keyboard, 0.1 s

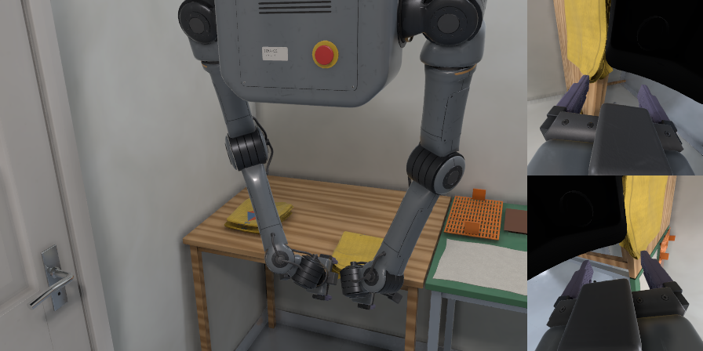R 258 829 1269, 35 57 74, 24 -82 52, 88. L 145 829 1321, 34 58 74, -24 82 -52, 90. Base. Camera 841, -2 36 93, 100 5 0

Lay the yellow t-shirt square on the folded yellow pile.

R> d3 f1 w6 L> d3 f1 w6
